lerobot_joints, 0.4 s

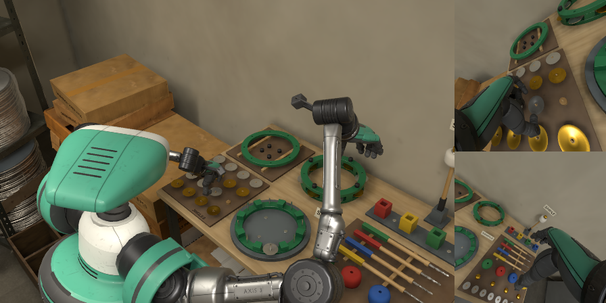R joints 132 59 -75 89 -94 98 -151, 535 -307 417, 0 0 -100, 100 0 0, 96, tips 15 -12 123, 21 106 124, 4 106 125, -13 107 122, -28 104 102. L joints 91 58 -90 121 43 -81 87, 527 200 38, 0 0 -100, -94 -33 0, 32, tips 15 -15 108, 16 -79 109, 6 -44 74, -10 -40 66, -22 -39 59. Torso joints 173. Base. Camera -223 -769 1107, 52 61 -60, 73 -68 -6
{"right_j1.pos": 131.9, "right_j2.pos": 58.7, "right_j3.pos": -74.7, "right_j4.pos": 89.0, "right_j5.pos": -94.1, "right_j6.pos": 98.5, "right_j7.pos": -150.5, "right_grip.pos": 100, "right_thumb_x.pos": 15.0, "right_thumb_y.pos": -12.0, "right_thumb_z.pos": 123.1, "right_index_x.pos": 21.1, "right_index_y.pos": 105.6, "right_index_z.pos": 124.2, "right_middle_x.pos": 4.0, "right_middle_y.pos": 106.3, "right_middle_z.pos": 125.3, "right_ring_x.pos": -12.5, "right_ring_y.pos": 106.7, "right_ring_z.pos": 121.6, "right_little_x.pos": -28.1, "right_little_y.pos": 104.4, "right_little_z.pos": 102.2, "left_j1.pos": 90.8, "left_j2.pos": 58.4, "left_j3.pos": -89.6, "left_j4.pos": 120.6, "left_j5.pos": 42.5, "left_j6.pos": -81.3, "left_j7.pos": 86.7, "left_grip.pos": 33, "left_thumb_x.pos": 15.4, "left_thumb_y.pos": -14.7, "left_thumb_z.pos": 108.4, "left_index_x.pos": 15.5, "left_index_y.pos": -79.5, "left_index_z.pos": 108.7, "left_middle_x.pos": 6.2, "left_middle_y.pos": -43.5, "left_middle_z.pos": 73.9, "left_ring_x.pos": -9.8, "left_ring_y.pos": -39.9, "left_ring_z.pos": 66.1, "left_little_x.pos": -21.7, "left_little_y.pos": -39.3, "left_little_z.pos": 59.1, "t1.pos": 172.5, "forward.pos": 0.0, "left.pos": 0.0, "turn_left.pos": 0.0}

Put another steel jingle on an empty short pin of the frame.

{"right_j1.pos": 131.9, "right_j2.pos": 58.8, "right_j3.pos": -74.7, "right_j4.pos": 89.0, "right_j5.pos": -94.1, "right_j6.pos": 98.5, "right_j7.pos": -150.5, "right_grip.pos": 100, "right_thumb_x.pos": 14.9, "right_thumb_y.pos": -12.0, "right_thumb_z.pos": 123.1, "right_index_x.pos": 21.1, "right_index_y.pos": 105.6, "right_index_z.pos": 124.3, "right_middle_x.pos": 3.9, "right_middle_y.pos": 106.3, "right_middle_z.pos": 125.3, "right_ring_x.pos": -12.6, "right_ring_y.pos": 106.7, "right_ring_z.pos": 121.6, "right_little_x.pos": -28.2, "right_little_y.pos": 104.3, "right_little_z.pos": 102.2, "left_j1.pos": 88.7, "left_j2.pos": 57.8, "left_j3.pos": -90.5, "left_j4.pos": 119.6, "left_j5.pos": 40.0, "left_j6.pos": -79.9, "left_j7.pos": 87.9, "left_grip.pos": 33, "left_thumb_x.pos": 14.6, "left_thumb_y.pos": -15.4, "left_thumb_z.pos": 108.1, "left_index_x.pos": 15.5, "left_index_y.pos": -79.6, "left_index_z.pos": 108.8, "left_middle_x.pos": 6.3, "left_middle_y.pos": -43.6, "left_middle_z.pos": 73.7, "left_ring_x.pos": -9.8, "left_ring_y.pos": -39.8, "left_ring_z.pos": 66.1, "left_little_x.pos": -21.4, "left_little_y.pos": -38.6, "left_little_z.pos": 58.4, "t1.pos": 172.5, "forward.pos": 0.0, "left.pos": 0.0, "turn_left.pos": 0.0}
